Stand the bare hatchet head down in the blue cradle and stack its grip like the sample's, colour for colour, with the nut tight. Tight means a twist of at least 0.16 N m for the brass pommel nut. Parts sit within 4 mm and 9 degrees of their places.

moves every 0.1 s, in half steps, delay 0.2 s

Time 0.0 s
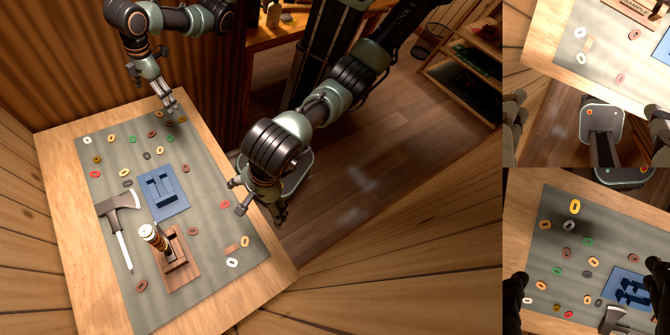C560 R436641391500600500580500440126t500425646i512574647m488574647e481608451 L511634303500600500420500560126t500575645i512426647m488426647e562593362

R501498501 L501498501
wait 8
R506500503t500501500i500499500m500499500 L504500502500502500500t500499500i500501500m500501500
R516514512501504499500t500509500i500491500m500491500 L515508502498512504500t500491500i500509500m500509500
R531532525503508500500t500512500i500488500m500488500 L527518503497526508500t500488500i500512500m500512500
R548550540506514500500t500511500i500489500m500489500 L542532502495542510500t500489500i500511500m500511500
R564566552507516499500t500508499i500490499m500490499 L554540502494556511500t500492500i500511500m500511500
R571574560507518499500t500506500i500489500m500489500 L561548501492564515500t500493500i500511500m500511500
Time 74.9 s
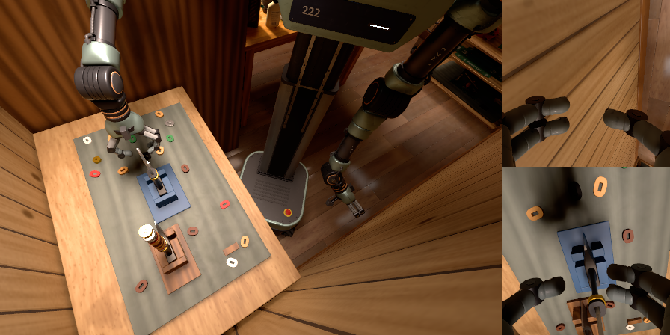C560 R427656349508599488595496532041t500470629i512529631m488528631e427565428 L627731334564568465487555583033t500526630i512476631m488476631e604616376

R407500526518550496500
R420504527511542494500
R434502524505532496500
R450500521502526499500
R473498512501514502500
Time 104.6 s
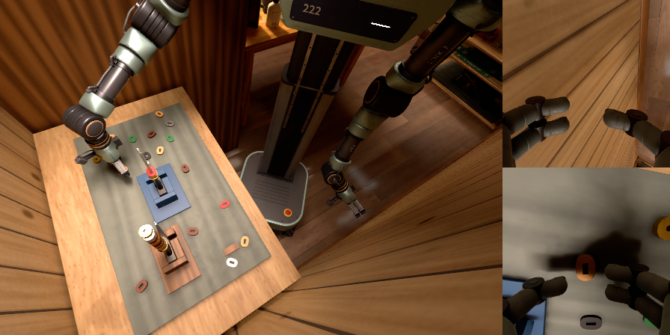C560 R402688353500600500433500574036t500473629i512526631m488526630e445595411 L627730334564569465487554583033t500526630i512476631m488476631e604615377

R500526500t500502500i500498500m500499500
R502520499t500503499i500498499m500498500
R503512501t500505498i500496498m500497499
R503506501t500499500i500501500m500500501
Rt500497501i500501501
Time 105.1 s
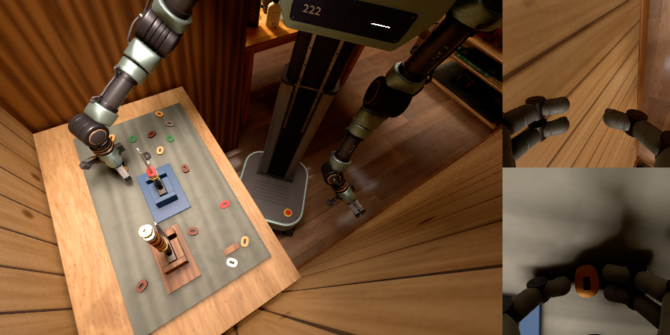C560 R401695352500600500434500575030t500477629i512524630m488524630e448598405 L627730334564569465487554583033t500526630i512476631m488476631e604615377

Rm500501501
hold
Rt500504501i500496501m500496501
Rt500506500
Rt500505500i500495500m500495500
Rt500503500i500495500m500495500
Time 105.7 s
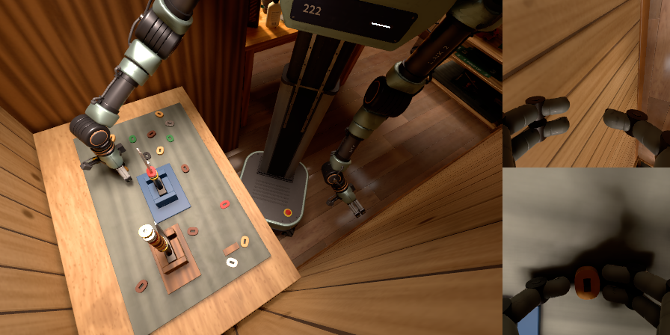C560 R402695352500600500434500575030t500476629i512523630m488523630e448598404 L627730334564569465487554583033t500526630i512476631m488476631e604615377

Rt500502500i500495500m500495500
Rt500497500i500495500m500498500
Rt500504497i500495497m500495497
Rt500512493i500491495m500490495
R503498501t500518489i500488492m500487492
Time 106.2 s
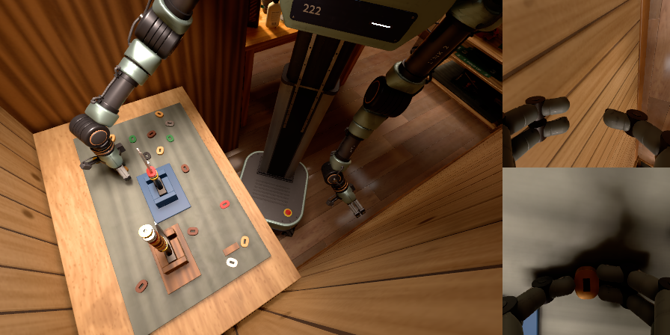C560 R401695352500600500434499575021t500480630i512518631m488519631e448598404 L627730334564569465487554583033t500526630i512476631m488476631e604615377

R503494501t500516491m500488494
R501488502t500517490i500485493m500485493
R498472501498500501500
R498452501498496501500
R506428498500486500500t500516491i500486493m500486493
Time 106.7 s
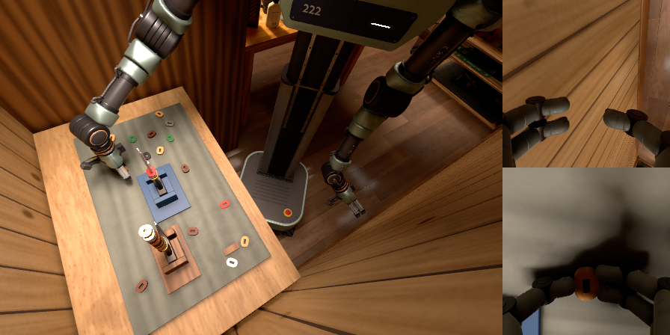C560 R402695352500600500434500575018t500481628i512517630m488517630e448598405 L627730334564569465487554583033t500526630i512476631m488476631e604615377

R514410493502472499500
R527398488504456499500t500515492i500487493m500487494
R537392484505442496500t500514492
R545394483503440497500t500513493i500488494m500488494
R551394481503440497500
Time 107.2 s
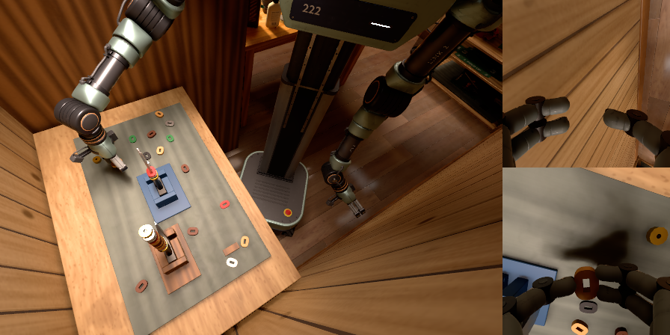C560 R404676351500600501421499562018t500481629i512517631m488517630e441591415 L627730334564568465487554583033t500526630i512476631m488476631e604615377

R557394481503444497500
R561392482503444497500i500489494m500489494
R563392481502442499500
R563394481500442500500
R563398481497440499500
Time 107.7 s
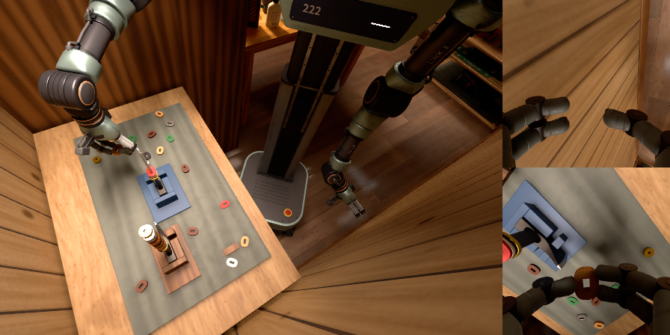C560 R417649346500600504401500513018t500481629i512517631m488517630e431576420 L627730334564568465487554583033t500526630i512476631m488476631e604615377

R561408480497438497500
R554432480495446498500
R546454481495456498500
R532480484497472497500
R519500489499488498500
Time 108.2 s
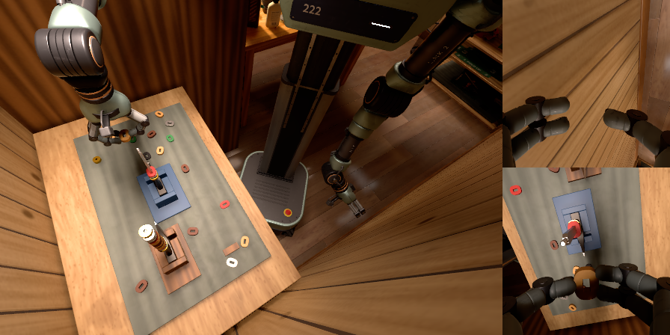C560 R432625340499600501408499462018t500481629i512517631m488517630e424563418 L627730334564568465487554583033t500526630i512476631m488476631e604615377

R511504494
hold
R503498501500500500500t500512494
hold
hold
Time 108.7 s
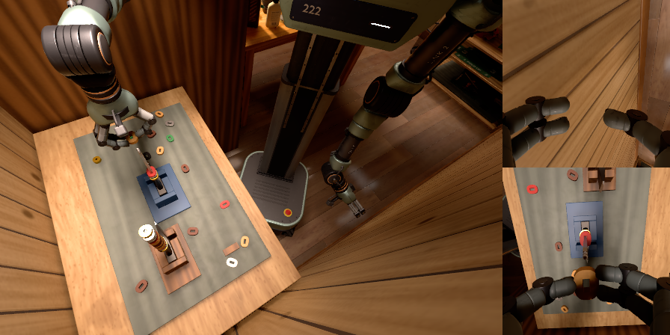C560 R437624337500600500414500450018t500481629i512517631m488517630e428572416 L627730334564569465487554583033t500526630i512476631m488476631e604615377

R507504491501498502500
R513508483
R516510479503498501500
R513510484503498501500
R509512490
R504512499
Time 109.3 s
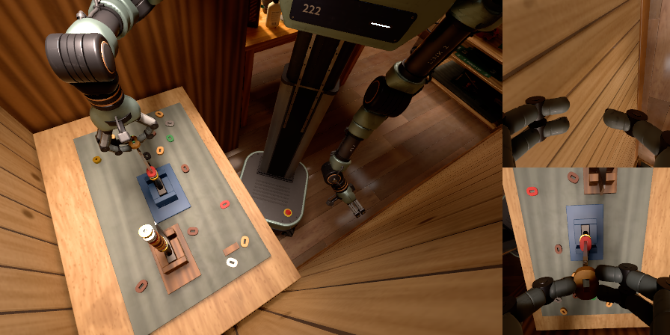C560 R438625335500600501414500449018t500481629i512517631m488517630e434583412 L627730334564569465487554583033t500526630i512476631m488476631e604615377

R503514501
R503516503
R503524501
R503532501
R503542501
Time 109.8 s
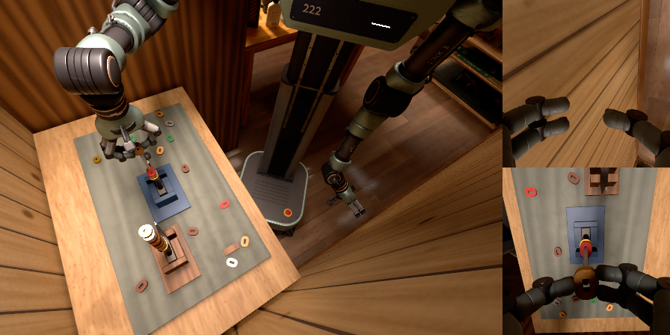C560 R439629333499600502415500448018t500481629i512517631m488517630e439589409 L627730334564569465487554583033t500526630i512476631m488476631e604615377

R501550502
R503556501
R503552501
R503538501
R501522502
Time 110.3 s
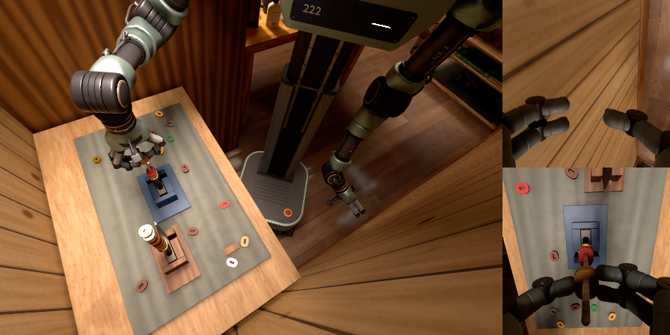C560 R439641333500600502415501448018t500481629i512517631m488517630e445595410 L627730334564569465487554583033t500526630i512476631m488476631e604615377

R501510502
R501506502
hold
hold
hold
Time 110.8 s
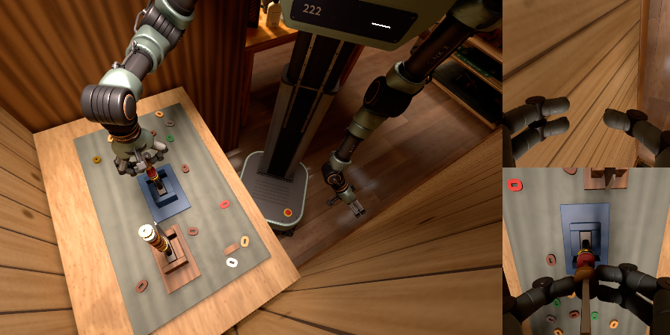C560 R439648333499600502415500448018t500481629i512517631m488517630e449598411 L627730334564569465487554583033t500526630i512476631m488476631e604615377

R503494501t500506497i500494497m500494497
R501490504t500500499i500499500m500499500
R496476508501500497500t500498500i500502500m500501500
R489466517503502490500t500497500i500503500m500503500
R471482538507510478500t500497500i500504500m500504500
R451508563510518471500t500494501i500506500m500506500
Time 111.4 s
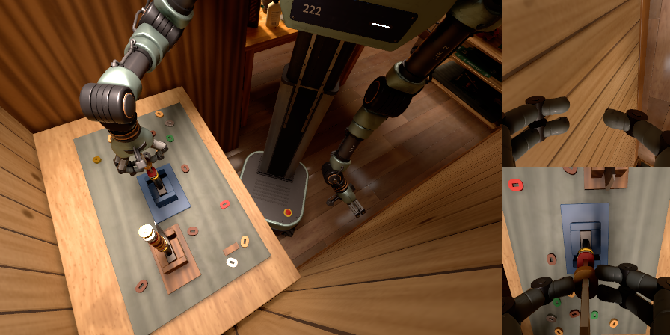C560 R439646334500600502415501448021t500480629i512517631m488518631e447597411 L627730334564569465487554583033t500526630i512476631m488476631e604615377

R425526574509528471500t500496500
R411534576505532479500i500504500
R406542573505526496500
R407552571506514511500
R413560570506504517500t500500501
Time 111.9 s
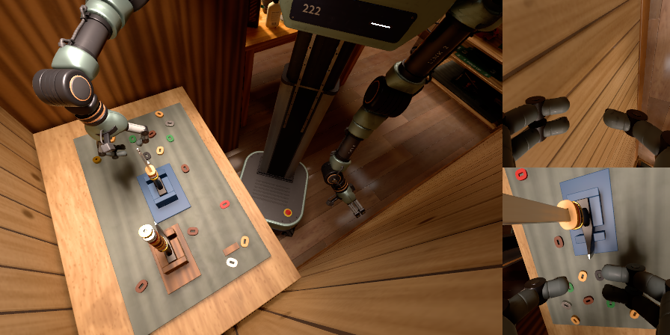C560 R424649348521598506409522465032t500474629i512524631m488524631e430575420 L627730334564568465487554583033t500526630i512476631m488476631e604615377

R416566574506502517500
R416568578503508514500
R418566579497514510500
R425564579493516511500
R433566578490516514500
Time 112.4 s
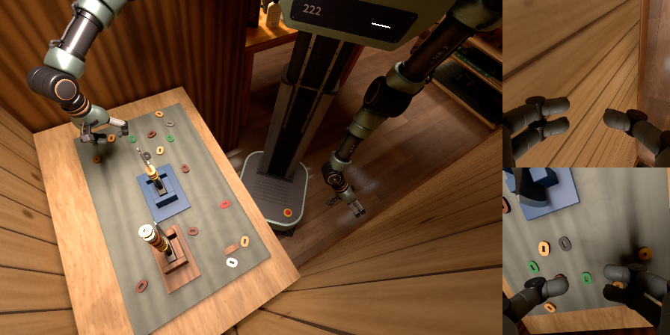C560 R400665367512599509404514474033t500474630i512525631m488524631e430573424 L627730334564569465487554583033t500526630i512476631m488476631e604615377

R448564566488512515500
R463560550490508514500
R481552528495504510500
R495540510
R501522502
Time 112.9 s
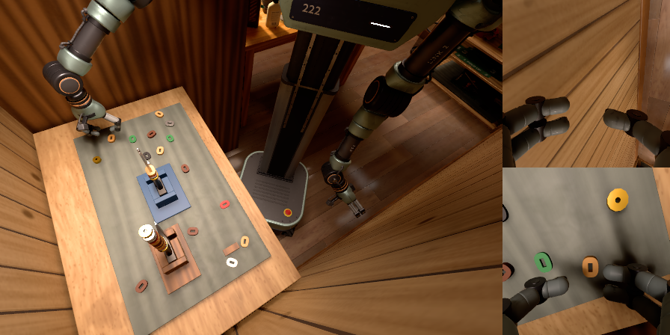C560 R384682385503600500401503485033t500474630i512525631m488524631e434579425 L627730334564569465487554583033t500526630i512476631m488476631e604615377

R503506501
hold
hold
R504510500499500503500
R506524500
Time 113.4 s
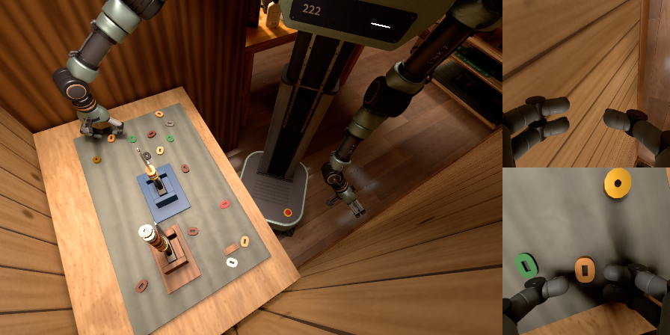C560 R383688386500600500401500485033t500474630i512525631m488524631e437583422 L627730334564569465487554583033t500526630i512476631m488476631e604615377

R504530500
R502526499500502500500
R502520499
R504512500
R503504501
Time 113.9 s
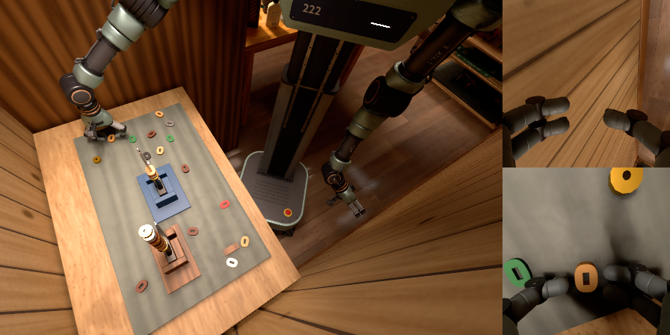C560 R383694386500600500401500486033t500474630i512525631m488524631e439588418 L627730334564569465487554583033t500526630i512476631m488476631e604615377

hold
hold
R503500501
Rt500505500i500496500m500496500
Rt500511500i500490500m500491500
Rt500504498i500497499m500497499
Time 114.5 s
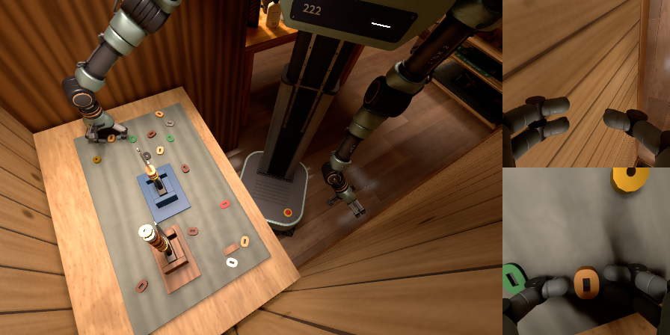C560 R383695386500600500401500486033t500474630i512525631m488524631e440589416 L627730334564569465487554583033t500526630i512476631m488476631e604615377

Rt500509495i500492496m500492496
Rt500514491i500488493m500488493
Rt500515492i500487494m500487494
Rt500515492i500487494m500486494
R503494501t500516492i500486494
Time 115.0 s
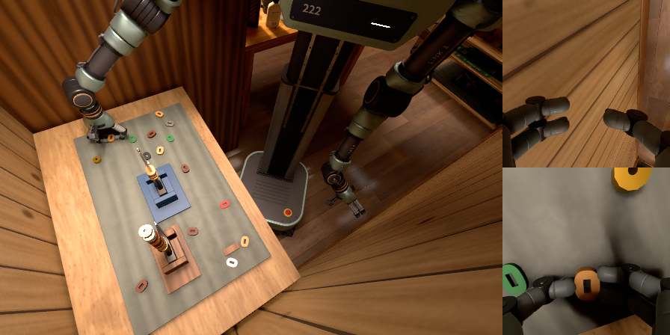C560 R383696386500600500401500486019t500482628i512518629m488518629e440589416 L627730334564569465487554583033t500526630i512476631m488476631e604615377

R501488502t500516491m500485493
R494472502i500485493
R492454501499500503500
R499430492501498502500
R514416480503494497500
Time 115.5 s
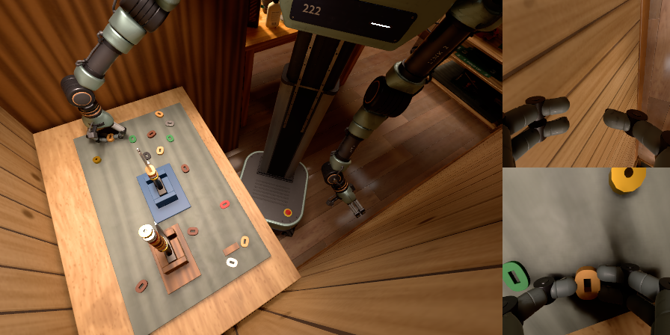C560 R383693386500600500401500486018t500483628i512518630m488518630e439588418 L627730334564569465487554583033t500526630i512476631m488476631e604615377

R532404460507488495500
R548402444511484494500
R561404433512484493500
R565406429511484496500
R572412429510486498500
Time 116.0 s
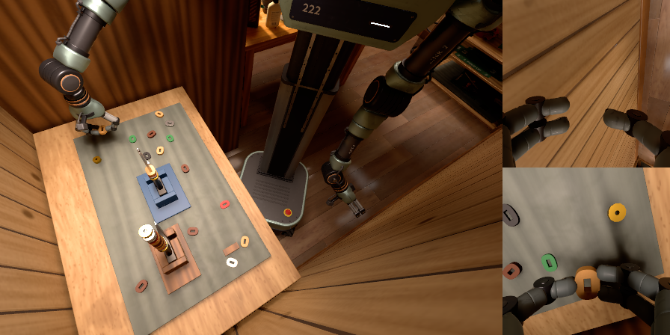C560 R387673379501600504402501479018t500482628i512518630m488518630e430571427 L627730334564568465487555583033t500526630i512476631m488476631e604615377

R579414430508486499500t500515492i500486493
R584414433506488500500
R587414436506488498500
R586414438501486497500
R584412439495486498500
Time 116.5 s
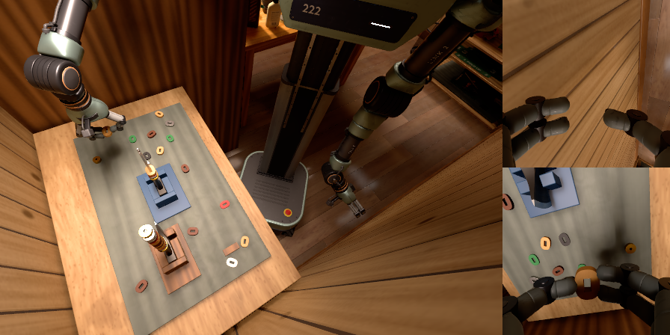C560 R406650361501599513406505467018t500482629i512518630m488518630e424559423 L627730334564568465487554583033t500526630i512476631m488476631e604615377

R579414443489486500500
R578416446485486501500
R573434454483486500500t500514492m500486493
R565456461483488500500
R543484473489492500500
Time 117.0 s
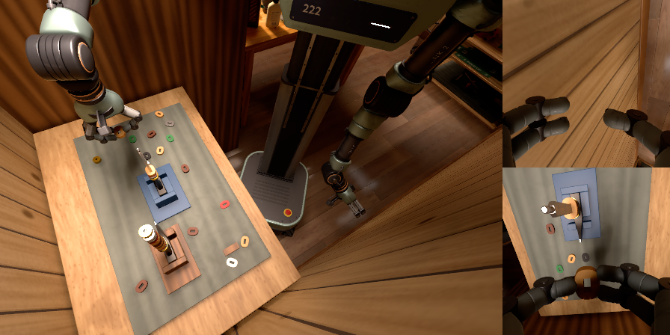C560 R427628345499600508411503455018t500482629i512518630m488518630e423559419 L627730334564569465487554583033t500526630i512476631m488476631e604615377

R526502484i500487493
R512506493499500498500
hold
R503498501
hold
